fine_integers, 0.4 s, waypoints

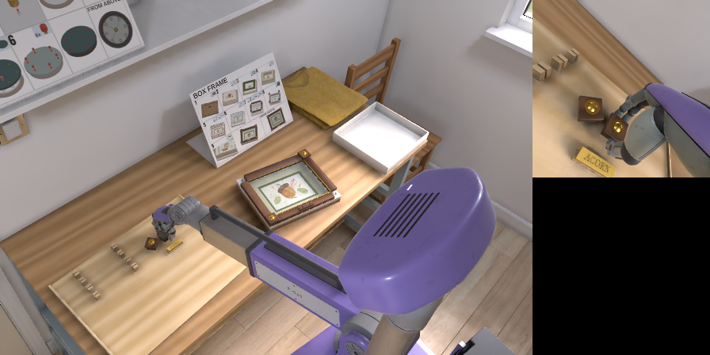R 774 161 34, 1 0 -100, 98 19 1, 37, tips 15 20 122, 24 72 123, 6 72 123, -8 31 78, -18 32 70. Base. Camera -173 553 1390, 52 -44 -73, -60 -80 6
77448,16050,3360,19937,24254,87,3670,1494,2019,12207,2391,7177,12268,607,7201,12295,-836,3119,7786,-1848,3228,7001,0,0,0

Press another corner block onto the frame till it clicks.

77442,16046,3339,19936,24252,87,1856,1617,3832,11765,2270,6558,12168,606,6162,11975,-832,3006,7247,-1602,3102,6462,1,-5,-2
